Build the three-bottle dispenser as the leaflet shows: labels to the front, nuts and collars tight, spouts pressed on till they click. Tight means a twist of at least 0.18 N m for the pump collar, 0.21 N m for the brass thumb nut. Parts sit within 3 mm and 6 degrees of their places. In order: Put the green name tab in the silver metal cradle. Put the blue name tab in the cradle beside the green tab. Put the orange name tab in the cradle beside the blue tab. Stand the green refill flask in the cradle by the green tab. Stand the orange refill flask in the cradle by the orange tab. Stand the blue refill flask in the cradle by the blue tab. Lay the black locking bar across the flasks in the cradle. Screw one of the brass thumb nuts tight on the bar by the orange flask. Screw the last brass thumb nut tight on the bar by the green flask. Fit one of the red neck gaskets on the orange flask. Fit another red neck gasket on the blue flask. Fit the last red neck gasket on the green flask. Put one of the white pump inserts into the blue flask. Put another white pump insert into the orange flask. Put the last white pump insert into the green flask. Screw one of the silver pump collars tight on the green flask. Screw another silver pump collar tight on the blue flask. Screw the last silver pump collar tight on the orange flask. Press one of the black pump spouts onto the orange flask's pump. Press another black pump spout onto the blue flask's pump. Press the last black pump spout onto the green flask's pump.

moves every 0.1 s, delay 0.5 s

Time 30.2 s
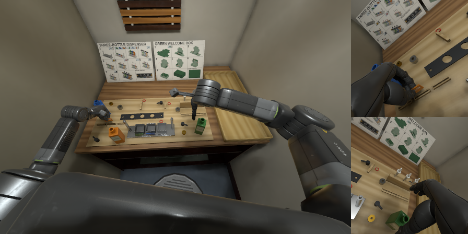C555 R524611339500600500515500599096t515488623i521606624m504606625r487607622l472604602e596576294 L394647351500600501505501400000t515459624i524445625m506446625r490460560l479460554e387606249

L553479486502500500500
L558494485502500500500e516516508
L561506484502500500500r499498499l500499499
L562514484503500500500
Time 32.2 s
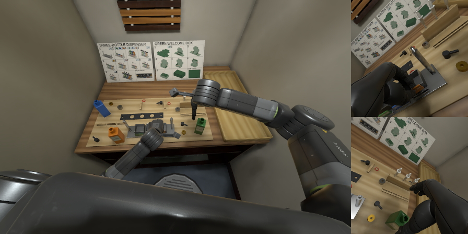C555 R524611339500600500515500599096t515488623i521606624m504606625r487607622l472604602e595576294 L479655329499599513506513401000t515459624i523446625m506446625r490457556l478458551e422628248

hold
L499499500
L499500500
L499500500501500500500
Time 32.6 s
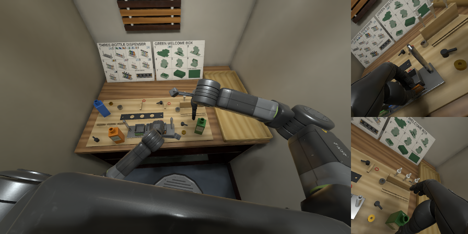C555 R524611339500600500515500599096t515488623i521606624m504606625r487607622l472604602e595576294 L480656329499599513505513401000t515459624i523446625m506446626r490457556l478458551e422628248

hold
hold
hold
L501499499502500503500
L502501498506502508500
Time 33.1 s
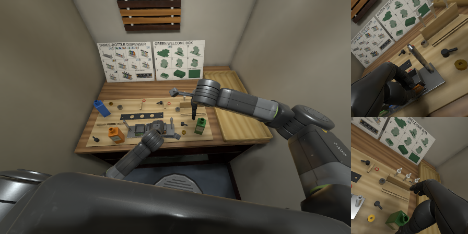C555 R524611339500600500515500599096t515488623i521606624m504606625r487607622l472604602e595576294 L479656330499599513505513401000t515459624i523446625m506446626r490457556l478458551e422628248

L503502498507502509500
L502503499
L501502499
L500502499
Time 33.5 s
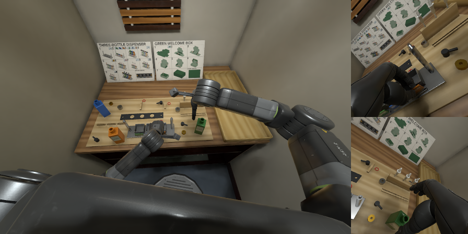C555 R524611339500600500515500599096t515488623i521606624m504606625r487607622l472604602e595576294 L479656330498599515505515401000t515459624i523446625m506446626r490457556l478458551e422628248

L500501499
L500501498
L501500497
L501500497
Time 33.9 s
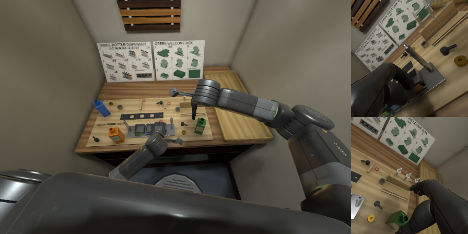C555 R524611339500600500515500599096t515488623i521606624m504606625r487607622l472604602e595576294 L480657329490597521502521402000t515459624i523446625m506447626r490457556l478458551e423629247

L501500498
L502501500
L501501502500501498500
L499502502500501495500
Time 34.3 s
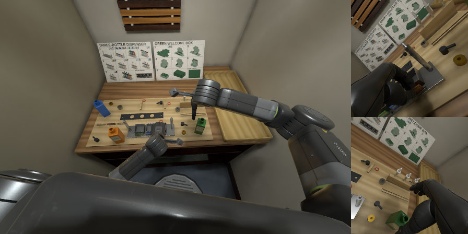C555 R524611339500600500515500599096t515488623i521606624m504606625r487607622l472604602e595576294 L480658329491597521502521402000t515459624i523446625m506447626r490457556l478458551e423629246

L498501501500501494500
hold
L500499500
hold
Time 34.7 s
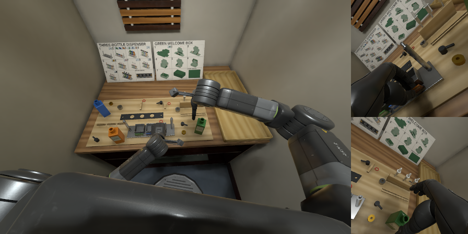C555 R524611339500600500515500599096t515488623i521606624m504606625r487607622l472604602e595576294 L480658329491597521502521402000t515459625i523446625m506447626r490457556l478458551e423629246

hold
R507497504 L500499499t500493498i499504499m500504498
R516495509 Lt501500500i500501500m500501500
R528492516500501500500 Lt500501500i500499500m500499500
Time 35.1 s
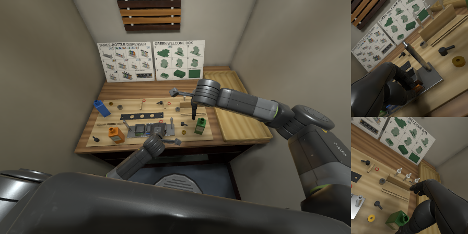C555 R524611339500600500515500599096t515488623i521606624m504606625r487607622l472604602e595576294 L480659329497598521502521402000t515459625i523446625m506447626r490457556l478458551e421628245

R538492521500502500500 Lt500501500i500498500m500498500
R547490527 L500497502t500501500i500497500m500497500
R551490529500502500500 L499496504t500502500i500497500m500497500
R554489531 L498496506t500506500i500494500m500494500r500502504l500501503
R553489530500502500500 L498497506i500496500m500494500
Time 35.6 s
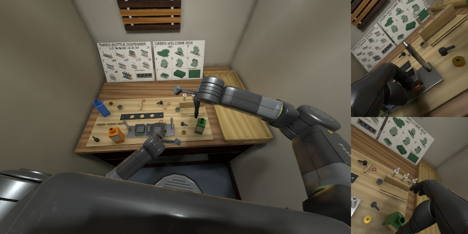C555 R530609342500600500515500599096t515488623i521606624m504606625r487607622l472604602e600574292 L480659329497598521502521402001t515462625i523445625m506446626r490457556l478458551e421628245

R549491528 L499498506i501495501m500493500r500502507l501502506
R543494526501502500500 L499498504t500501499r500500504l501501503
R532500519 L500491502t500505499i500494500m500493500r500500504l500500503
R520504511 L500480500t500511500i500489500m500490500l500500502e499499507
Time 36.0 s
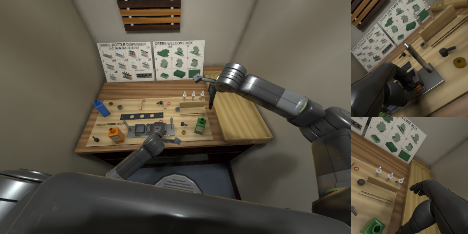C555 R550605354500600499518500598096t515488623i521606624m504606625r487607622l472604602e610569286 L479658330497598521502521402006t515464625i523443625m506444625r490457556l478458551e420628246

R509504504 L502465500500501500500t500513500i500487500m500489500r500500502e501499514
L505455500499503501500r500500502
L514450501498508502500i500496500l501500501
L524451502497513502500r500501501
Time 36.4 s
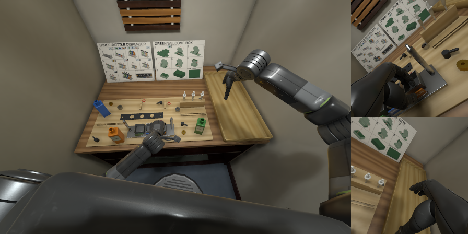C555 R568603365500600500520500598096t515488623i521606624m504606625r487607622l472604602e615566282 L479656332497598521502521402017t515468624i524437626m506436625r490459563l478460557e421628248

L536458504496520503500
R500499500 L547468506494526504500l500501501
L556479507493532504500e528487550
L561488507493535503500e522481552
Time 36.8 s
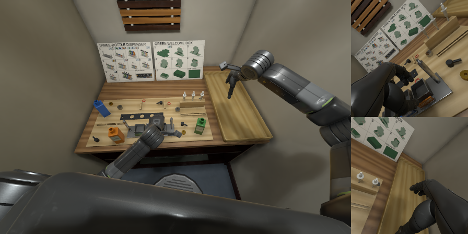C555 R570605366500600500520500598096t515488623i521606624m504606625r487607622l472604602e615567281 L482640332497598520497520402041t514481624i524425626m506425625r490459565l478460558e423628256

L562496508493536502500e515473554
L562500507493535501500e511465557
L558502507493533500500e514464549
L551504506493529499500e522472534
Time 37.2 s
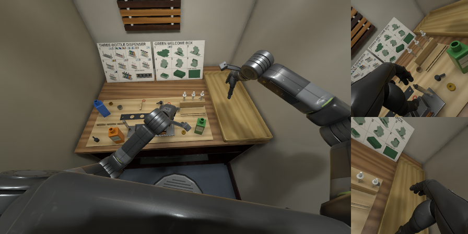C555 R570605366500600500520500598096t515488623i521606624m504606625r487607622l472604602e615567281 L500626334497599514462512408042t515481624i524425626m506425625r490460566l478461560e435625275

L539506504495522498500
L525509502497514498500
L511507501499507498500
hold
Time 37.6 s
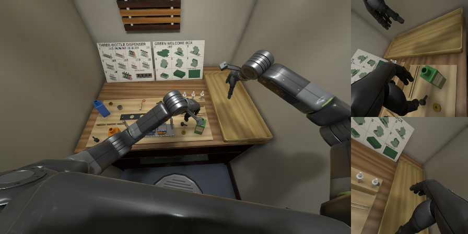C555 R570605366500600500520500598096t515488623i521606624m504606625r487607622l472604602e615567281 L526626337498600505422501437042t515481624i524425626m506425625r490460566l478461560e441612296

hold
hold
hold
hold
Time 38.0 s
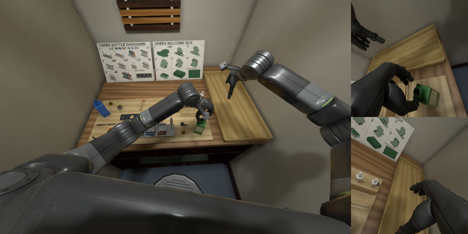C555 R570605366500600500520500598096t515488623i521606624m504606625r487607622l472604602e615567280 L538629338499600500410499457042t515481624i524425626m506425625r490460566l478461560e448607301

hold
R498498498 L498499498
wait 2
R499498499
hold
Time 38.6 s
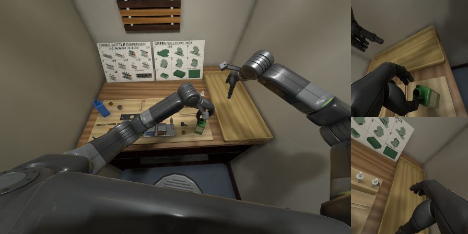C555 R570605366500600500520500598096t515488623i521606624m504606625r487607622l472604602e615567281 L538629338500600500410500457042t515481624i524425626m506425625r490460566l478461560e448608301

hold
L499506500
L498512500
L498516500
L499515500
L499513499
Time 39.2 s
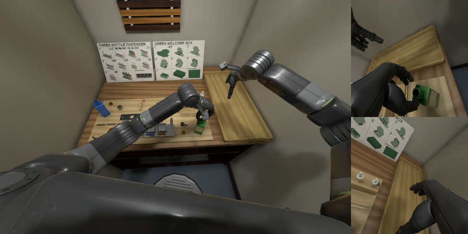C555 R570604365500600500520500598096t515488623i521606624m504606625r487607622l472604602e615567281 L538629338500600500410500457042t515481624i524425626m506425625r490460566l478461560e448608301

L499508499t500497500i500503500m500503500
L499504499t500495500i500506500m500505500
Lm500505500
L499500499t500496500i500506500m500505500
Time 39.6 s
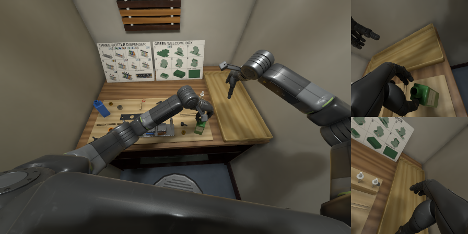C555 R570604365500600500520500598096t515488623i521606624m504606625r487607622l472604602e615567281 L538634338500600500410500457042t515481624i524425626m506425625r490460566l478461560e447610299

L499499499500500500500t500496500i500506500m500505500
Lt500496500i500506500m500505500
Lt500496500i500506500m500505500
Lt500496500i500506500m500505500
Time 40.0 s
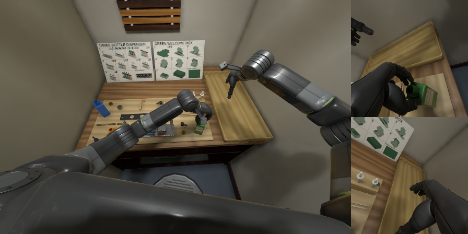C555 R570604365500600500520500598096t515488623i521606624m504606625r487607622l472604602e615567281 L538638338500600500410500457034t515478624i524429626m506428625r490460566l478461560e447610298

Lt500498500i500502500m500505500
Lt500501500m500505500
Lt501494499i499505499m500502499
Lt501485496i499509497m500504497r500500497l501499498
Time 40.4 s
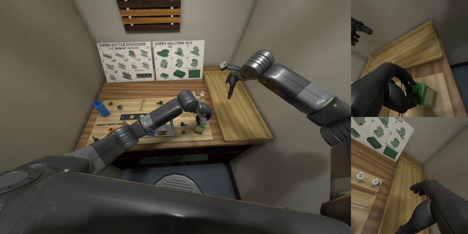C555 R570604365500600500520500598096t515488623i521606624m504606625r487607622l472604602e615567281 L538638338500600500410500457023t515473624i524436626m506435625r490460566l478461560e447610298

L498494499t502481495i499509497m500505497
L498483499t502483495r500500497l501499497
L494468500500499500500t502483495i498509497m500507497r500500497
L489455500i498510497l500500498
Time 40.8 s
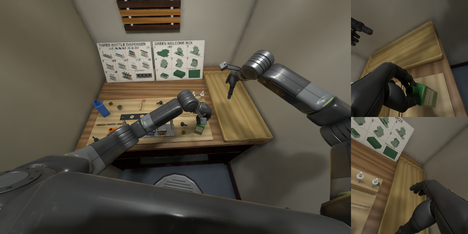C555 R570604366500600500520500598096t515488623i521606624m504606625r487607622l472604602e615567281 L538638338500600500410500457021t515474625i524438626m506439626r490460566l478461560e447610298

L479450499500498500500t502483495r500500497l500500498
L469450499500497500500t503481494i497511496m500509496l500500498e480480518
L459455499500496500500t503479493i497512496r500499497l500499498e468477518
L451459500500495500500t503478493m499510496r500499497l500499498e463480512
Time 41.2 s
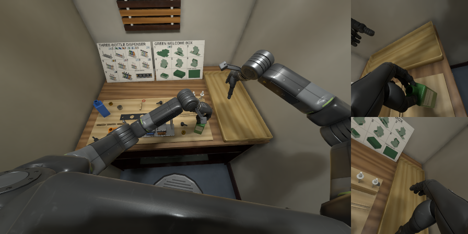C555 R570604365500600500520500598096t515488623i521606624m504606625r487607622l472604602e615567280 L537634338500600500410500457018t514471624i525439626m506438625r490460563l479460557e447609300

L444465499499494500500l500499498
L440470499499493501500i497513496r500499498l500499498
L436475499499493501500
L434479499499493500500
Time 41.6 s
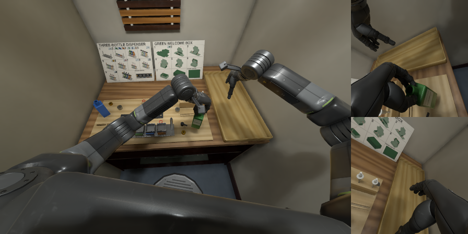C555 R570604365500600500520500598096t515488623i521606624m504606625r487607622l472604602e615567281 L528614338500600500412500453018t514471624i524439626m507439625r490460560l479460554e439601307

L433484499499493500500i498513495m500509496r500498499
L432488500500493501500
L432493499500493501500
L435499499500493500500
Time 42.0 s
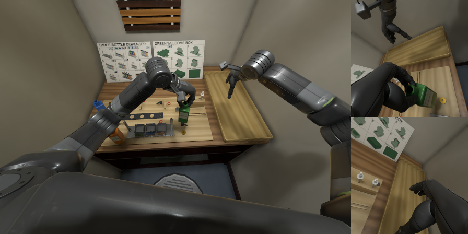C555 R570604365500600500520500598096t515488623i521606624m504606625r487607622l472604602e615567280 L506601338500600500416500446017t515471624i524439626m506439625r490459557l478459552e421597306

L438508499499493500500
L443518499499494501500
L451528499500495501500e468497453
L462537499500496501500
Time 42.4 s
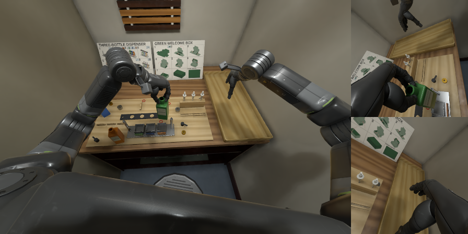C555 R570604365500600500520500598096t515488623i521606624m504606625r487607622l472604602e615567280 L479595338500600501422500438017t514471624i524440626m506439625r490457556l478458551e400593296

L474543500500497500500
L484545500500498500500
L491542499
L496535499500499501500
